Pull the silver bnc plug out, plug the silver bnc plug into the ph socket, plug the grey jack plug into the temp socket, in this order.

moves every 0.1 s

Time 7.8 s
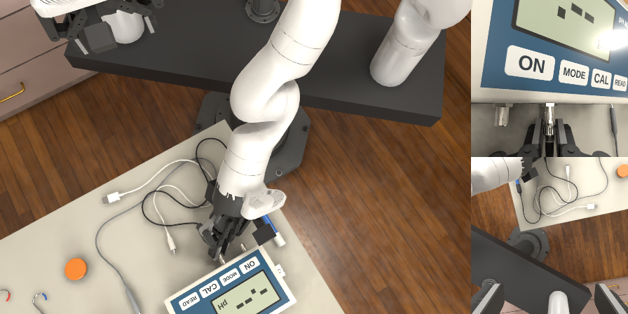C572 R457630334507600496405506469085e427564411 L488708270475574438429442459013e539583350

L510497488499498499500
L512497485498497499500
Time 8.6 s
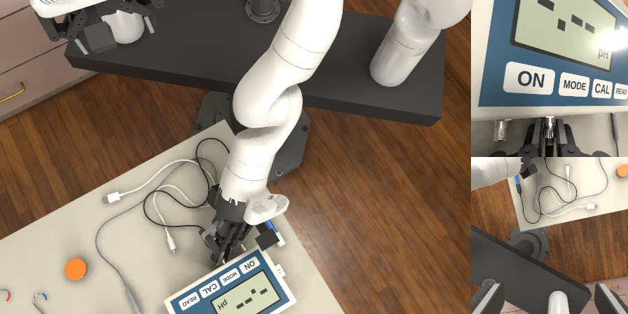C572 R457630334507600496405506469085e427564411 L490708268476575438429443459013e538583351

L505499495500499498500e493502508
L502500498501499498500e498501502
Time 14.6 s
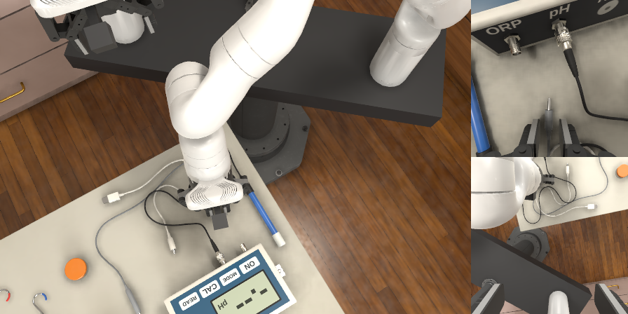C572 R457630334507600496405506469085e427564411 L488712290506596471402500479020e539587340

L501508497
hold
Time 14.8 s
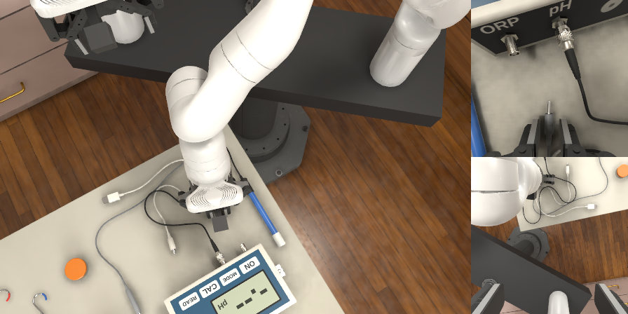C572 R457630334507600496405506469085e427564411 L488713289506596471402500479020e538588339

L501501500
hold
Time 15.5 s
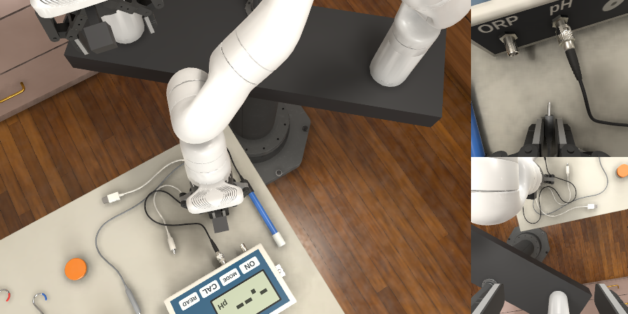C572 R457630334507600496405506469085e427564411 L488714289506596471402500479008e538588339

hold
hold
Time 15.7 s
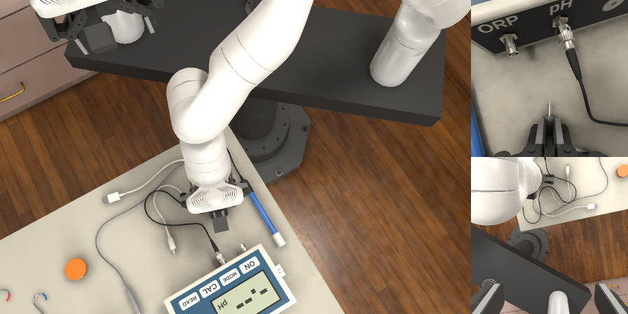C572 R457630334507600496405506469085e427564411 L488714289506596471402500479007e538588339

hold
L500494501
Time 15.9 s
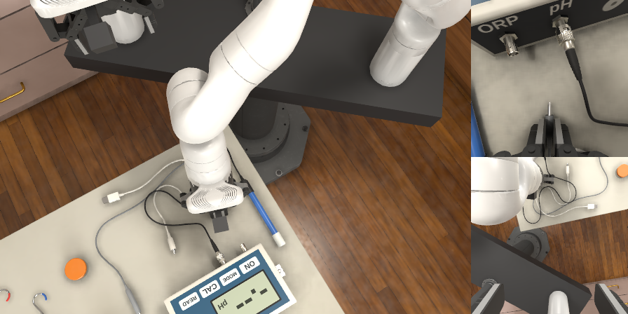C572 R457630334507600496405506469085e427564411 L488714290506596471402500479007e538588339

L499487502
L497478502
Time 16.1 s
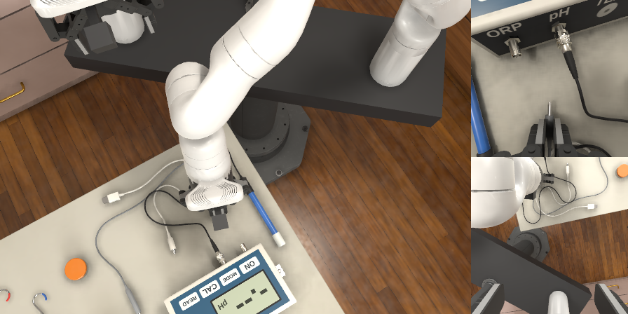C572 R457630334507600496405506469085e427564411 L488710290506596471402500479007e539587340

L496476501500499500500
L490479492499495500500
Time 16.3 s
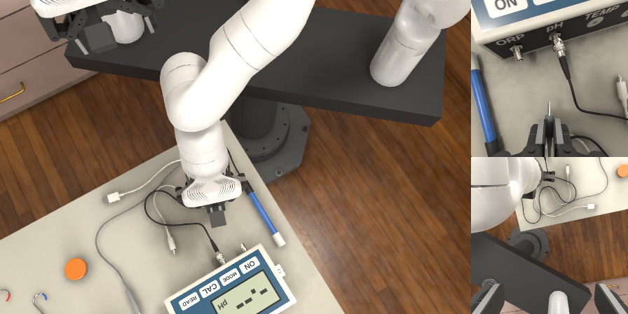C572 R457630334507600496405506469085e427564411 L486704290506595471403499478007e541585341

L483488482499490499500
L477497474498486498500
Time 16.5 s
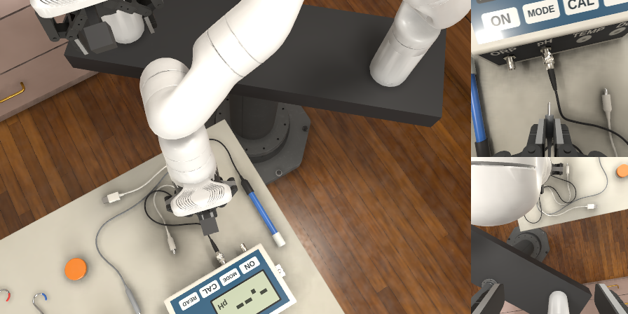C572 R457630334507600496405506469085e427564411 L482702285509595471405500469007e538587340

L474500469497485498500e463532490
L477505470497486498500
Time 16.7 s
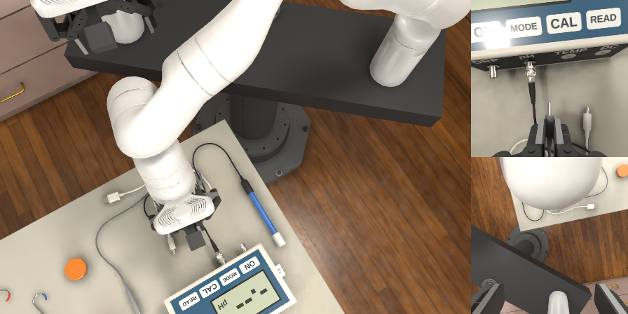C572 R457630334507600496405506469085e427564411 L476702278514594470409500458007e530594338

L482508473497488499500
L490510481498493499500
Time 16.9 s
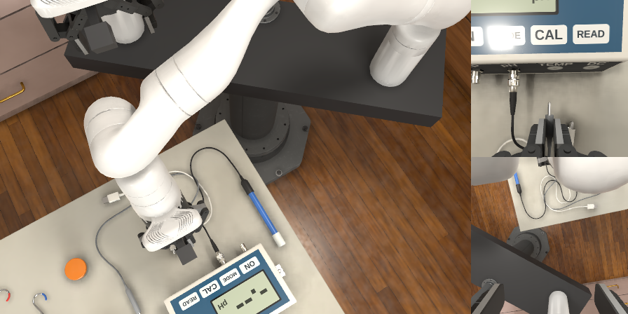C572 R457630334507600496405506469085e427564411 L473704273518594470413500451007e524601335

L498510489
L501507494
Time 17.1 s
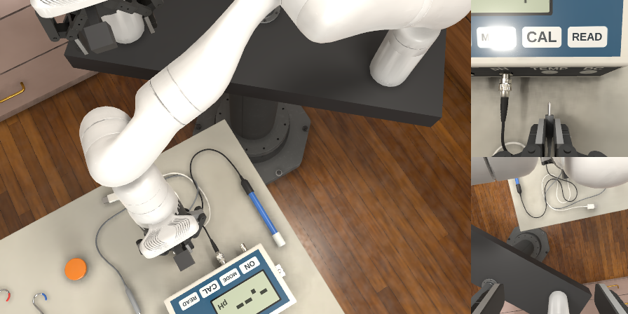C572 R457630334507600496405506469085e427564411 L473706271518594470413501450007e522605333

L501503497
hold
hold
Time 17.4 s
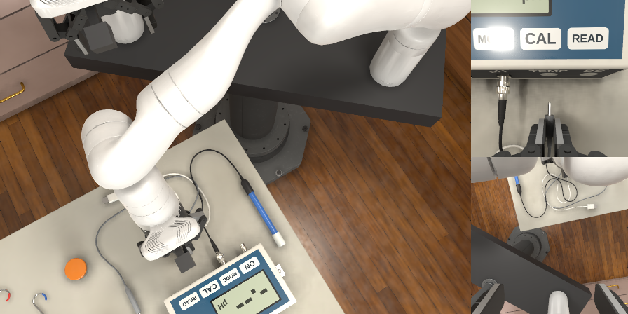C572 R457630334507600496405506469085e427564411 L473706271518594470413501450007e522605333

L503500495
L506500491500500501500
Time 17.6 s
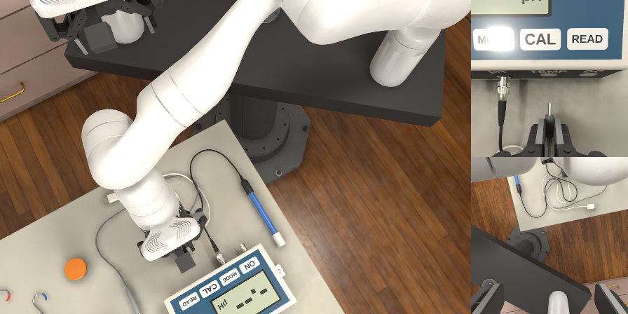C572 R457630334507600496405506469085e427564411 L473706270518594470413501450007e522605333

L508500488
L507499489
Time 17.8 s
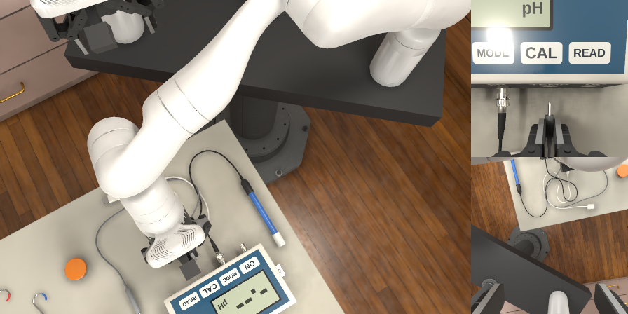C572 R457630334507600496405506469085e427564411 L475706267517594470413500450007e524604331

L505500492
L504501494
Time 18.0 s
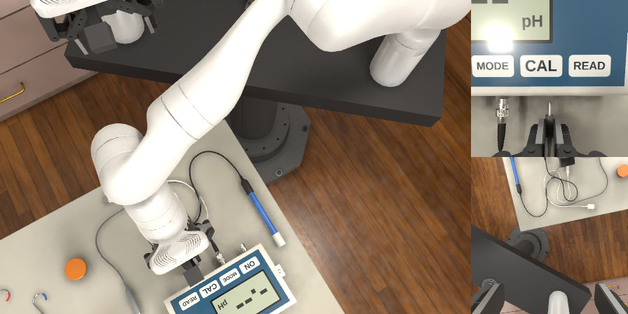C572 R457630334507600496405506469085e427564411 L476706265517594470413500450007e524604330

L503501495
L504499494
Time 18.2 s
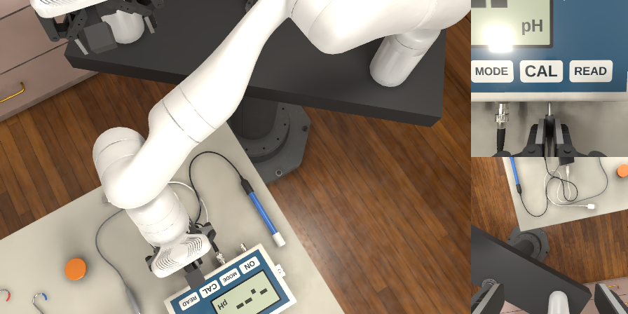C572 R457630334507600496405506469085e427564411 L477706264517594470413500450007e525605330

L505499493499499500500
L507499490
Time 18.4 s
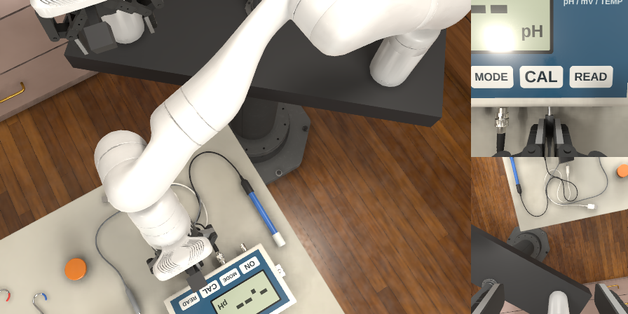C572 R457630334507600496405506469085e427564411 L477706263517594470413500450007e525605329

L510498487498499499500
L512498485
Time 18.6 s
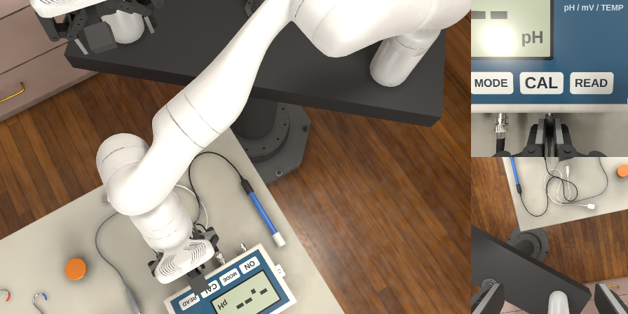C572 R457630334507600496405506469085e427564411 L478706262517594470413499450007e526605329

L513497484497498498500
L514497481
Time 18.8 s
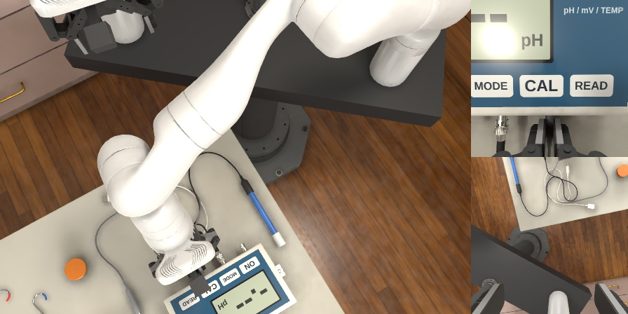C572 R457630334507600496405506469085e427564411 L479706261517594469413499450008e526605328

L512498485
hold
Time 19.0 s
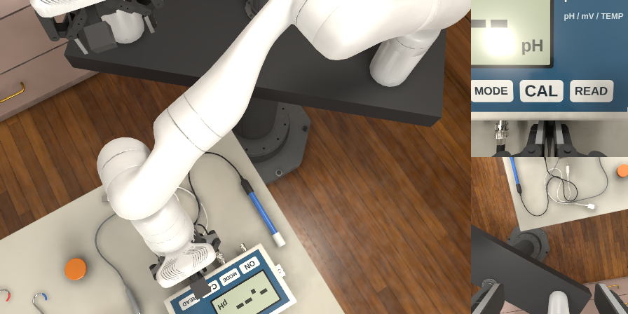C572 R457630334507600496405506469085e427564411 L479706261517594470413500450008e526605328

L511498487
L509499490498499499500
L506499493
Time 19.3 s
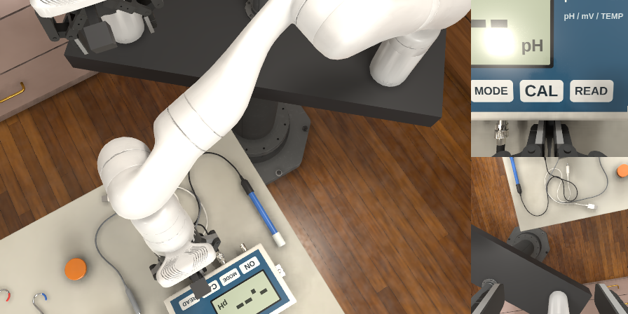C572 R457630334507600496405506469085e427564411 L479706261517594470413500450007e526605328

L503500497499499499500
L501500500
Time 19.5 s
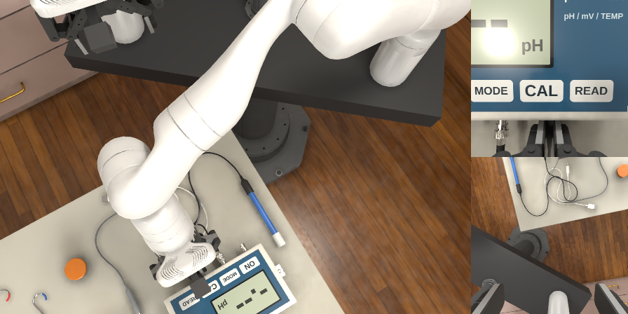C572 R457630334507600496405506469085e427564411 L479706261517594469413500450007e526605328

L499501502500500500500
hold
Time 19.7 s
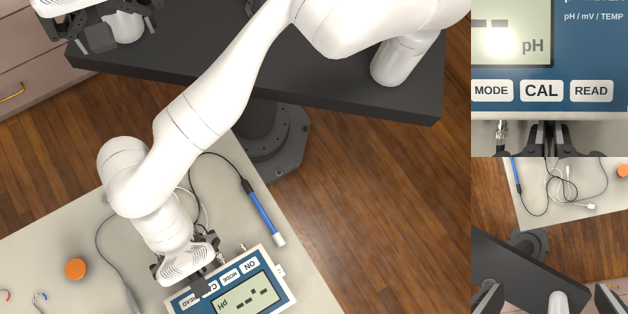C572 R457630334507600496405506469085e427564411 L479706261517593469414500450007e525605328

hold
L499501502501500500520
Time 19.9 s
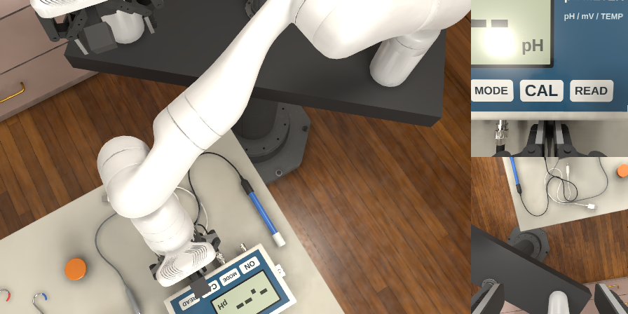C572 R457630334507600496405506469085e427564411 L479706261517594469413500450007e526605328

hold
hold
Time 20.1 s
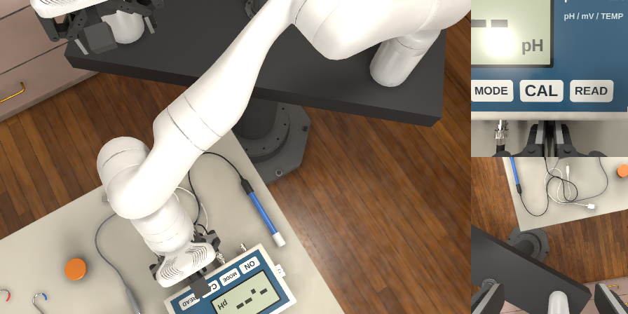C572 R457630334507600496405506469085e427564411 L479706261517594470414500450008e526605328

hold
L499500501
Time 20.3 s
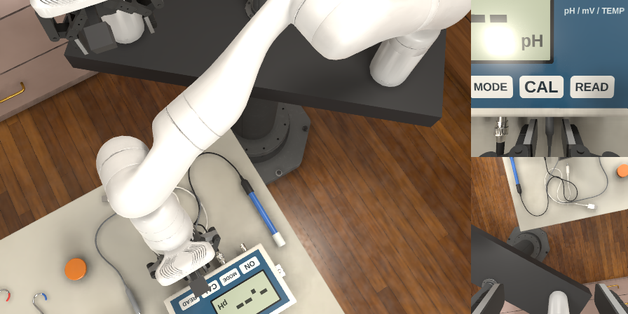C572 R457630334507600496405506469085e427564411 L478706262517594470413500450028e525605328

hold
L500497500
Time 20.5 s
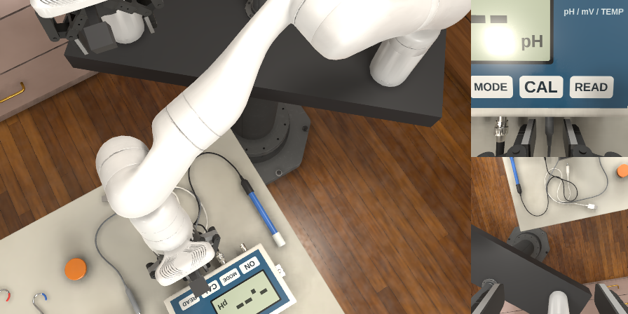C572 R457630334507600496405506469085e427564411 L478706262517594470413500450028e525605328

L500493501
L499486503499500501503
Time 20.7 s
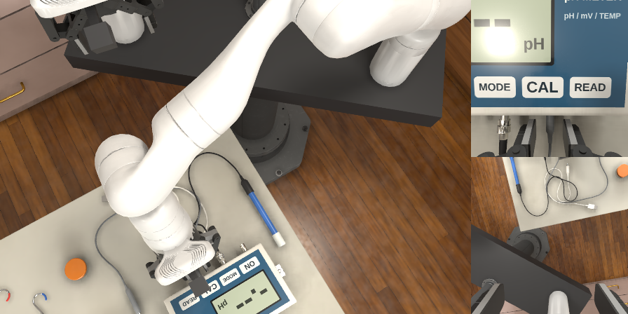C572 R457630334507600496405506469085e427564411 L478704262517594470414500450028e526605328

L497481507498500502500
L497479511497500505512
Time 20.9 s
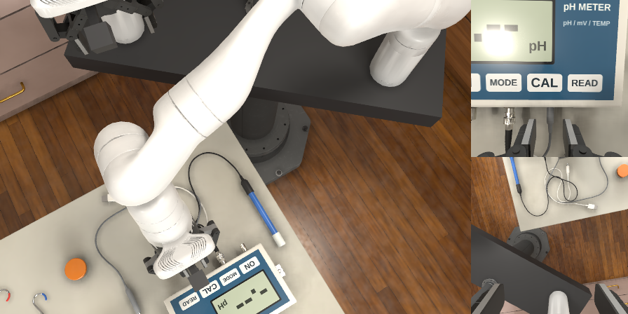C572 R457630334507600496405506469085e427564411 L477699264515594468414497450028e527602330

L499479513495500509500
L501479513493500512522
